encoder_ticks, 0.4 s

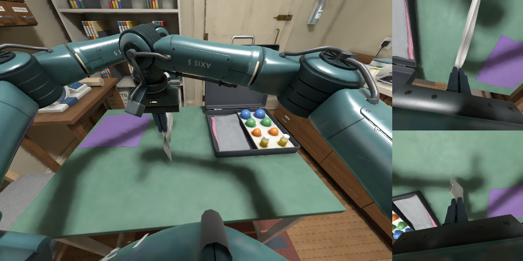R joints 105 -9 -84 75 -84 96 -105, 410 137 171, 12 2 -99, -16 99 0, 2. L joints 105 27 -93 69 -85 93 -129, 586 167 170, 14 1 -99, -16 99 -1, 2. Torso joints 261. Base. Head 6 40. Camera 114 8 418, 76 7 -65, 10 -100 0
3237,1948,1097,2903,1094,3135,858,2,3241,2354,995,2833,1083,3108,585,2,261,0,0,2048,2112,2505

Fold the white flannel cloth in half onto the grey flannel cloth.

3237,1947,1097,2902,1094,3136,858,1,3241,2355,995,2834,1082,3107,585,2,261,39,-61,2047,2112,2506
